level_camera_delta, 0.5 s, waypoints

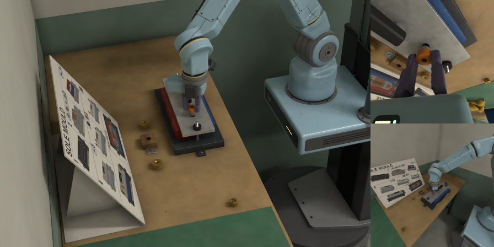R -17 1011 1366, -1 100 0, 96 1 -29, 22. Base. Camera 1106, -3 62 79, 100 4 0

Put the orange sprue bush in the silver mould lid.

R500513500501500500478 B500500500
